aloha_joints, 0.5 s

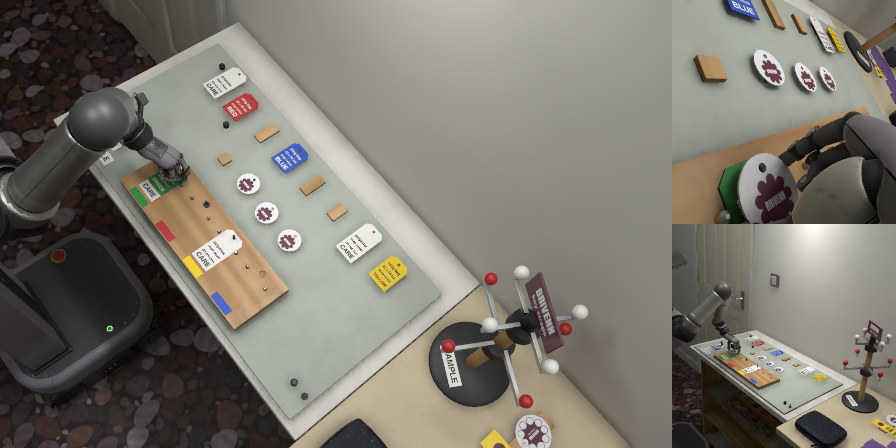R joints 142 16 32 133 91 69 -24, 386 -143 55, 2 -4 -100, 44 -90 4, 34, tips 12 7 104, 12 70 105, 5 37 60, -8 34 53. Torso joints 706. Base. Camera 117 -827 1314, 35 26 -90, 76 -64 11
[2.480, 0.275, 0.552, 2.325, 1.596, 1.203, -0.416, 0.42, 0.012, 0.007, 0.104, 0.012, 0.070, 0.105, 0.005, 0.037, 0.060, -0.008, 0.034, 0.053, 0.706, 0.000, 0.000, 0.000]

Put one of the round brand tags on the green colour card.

[2.456, 0.266, 0.538, 2.324, 1.569, 1.190, -0.390, 0.38, 0.012, 0.009, 0.104, 0.012, 0.067, 0.105, 0.005, 0.037, 0.060, -0.008, 0.034, 0.053, 0.706, 0.000, 0.000, 0.000]
